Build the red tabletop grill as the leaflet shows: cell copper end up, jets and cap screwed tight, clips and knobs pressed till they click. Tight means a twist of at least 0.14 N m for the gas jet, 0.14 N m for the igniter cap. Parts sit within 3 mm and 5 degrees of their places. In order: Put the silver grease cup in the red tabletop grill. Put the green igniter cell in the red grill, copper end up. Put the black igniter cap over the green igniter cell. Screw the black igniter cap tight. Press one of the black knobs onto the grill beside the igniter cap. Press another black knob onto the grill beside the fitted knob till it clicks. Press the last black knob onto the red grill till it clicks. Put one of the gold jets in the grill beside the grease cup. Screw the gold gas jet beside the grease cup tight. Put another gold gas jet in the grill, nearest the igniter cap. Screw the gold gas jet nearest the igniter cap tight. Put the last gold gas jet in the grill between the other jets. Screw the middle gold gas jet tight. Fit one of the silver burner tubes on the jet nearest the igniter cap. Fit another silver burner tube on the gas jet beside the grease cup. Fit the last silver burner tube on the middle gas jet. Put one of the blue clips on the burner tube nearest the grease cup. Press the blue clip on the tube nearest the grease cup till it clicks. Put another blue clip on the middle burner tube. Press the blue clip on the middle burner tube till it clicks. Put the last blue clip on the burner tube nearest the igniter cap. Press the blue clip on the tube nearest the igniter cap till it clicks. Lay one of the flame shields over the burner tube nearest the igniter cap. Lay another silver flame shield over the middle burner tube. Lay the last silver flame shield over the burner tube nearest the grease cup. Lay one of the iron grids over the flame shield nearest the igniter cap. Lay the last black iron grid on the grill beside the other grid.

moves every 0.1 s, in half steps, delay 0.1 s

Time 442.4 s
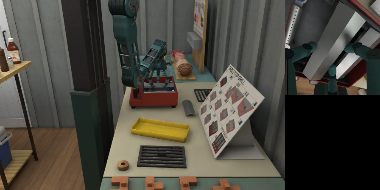C523 R521630598499599488498488401061t500455653i531518651m470518652e486598540

R500518500i498490498m505489497
R500512500i498490498m505489497
R501508502i497490498m505489497
R499502506i498490499m505489498
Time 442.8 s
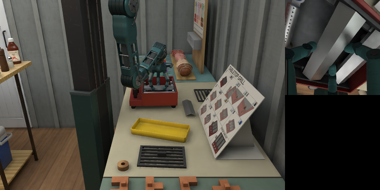C523 R521633598499599488498488401061t500455653i531518651m470517652e485598539

R500500507i498490499m505489498
Ri498490499m505489498
R500502500506500501500i497490498m505489497
R500504497513500501500i497490498m505489497
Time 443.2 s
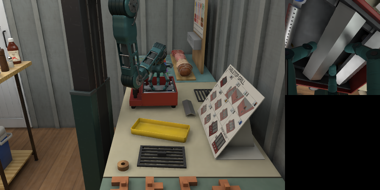C523 R521634599499599489498489401062t500455652i532518651m469518652e485598539

R500504497514500500500i497490498m505489497
Ri497490498m505489497
Ri498490498m505489497
Ri498490498m505489497
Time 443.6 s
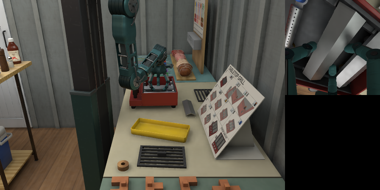C523 R521634599499600495498495400061t500455652i531518651m470518652e483598536

Ri498490498m505489497
Rt500509498i498495499m503495499
Rt500499500i500500501m500500501
Ri501500500m499500500
Rt500499500i502501500m499501500
Rt500499500i502501500m498501500
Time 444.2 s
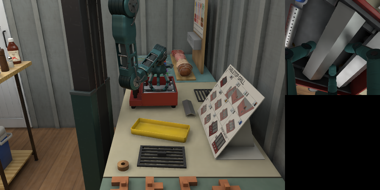C523 R521634599499600495498495400064t500452653i532519651m469518652e483598536

Rt500498500i503502500m497502500
Rt500496500i504502500m496502500
Rt500498500i504502500
R500502500t500501500m497501500
